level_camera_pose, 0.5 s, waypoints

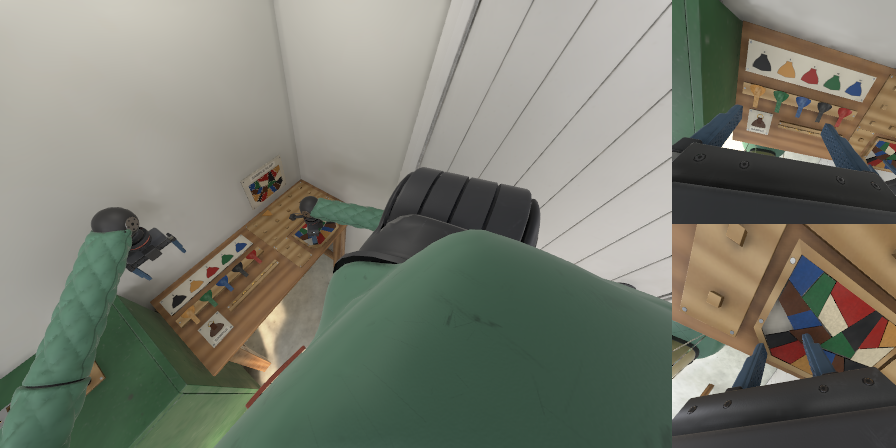R -101 888 603, 0 100 0, -13 0 99, 51. L -561 668 346, 0 100 0, 57 0 82, 110. Base. Camera 930, 0 80 60, 100 0 0
R475722401500600500487500599051 L360667337500600500557500582110 B500500500

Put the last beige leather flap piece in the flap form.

R435722424496600505543497590058
